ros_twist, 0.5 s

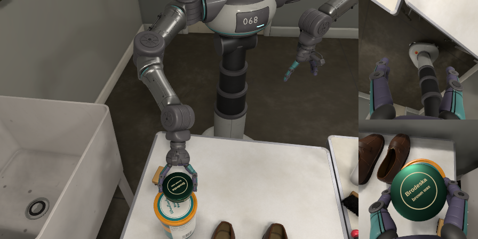R 509 -368 169, 59 -22 -78, -29 -96 6, 69, tips 0 -40 96, 8 41 97, -8 40 97. L 276 97 220, 0 0 -100, 0 -100 0, 83, tips 0 50 96, 8 -49 97, -8 -49 97. Camera 868 -416 766, -69 13 -71, 27 96 -8

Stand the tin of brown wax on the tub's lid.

right_twist: {linear: {x: 0.028, y: -0.022, z: -0.002}, angular: {x: 0.01, y: 0.00, z: -0.01}}
right_gripper: {position: 0.054}
right_thumb: {thumb_x: 0.000, thumb_y: 0.000, thumb_z: 0.000}
right_index: {index_x: 0.000, index_y: 0.000, index_z: 0.000}
right_middle: {middle_x: 0.000, middle_y: 0.000, middle_z: 0.000}
left_twist: {linear: {x: 0.000, y: 0.000, z: 0.000}, angular: {x: 0.00, y: 0.00, z: 0.00}}
left_gripper: {position: 0.083}
left_thumb: {thumb_x: 0.000, thumb_y: 0.000, thumb_z: 0.000}
left_index: {index_x: 0.000, index_y: 0.000, index_z: 0.000}
left_middle: {middle_x: 0.000, middle_y: 0.000, middle_z: 0.000}
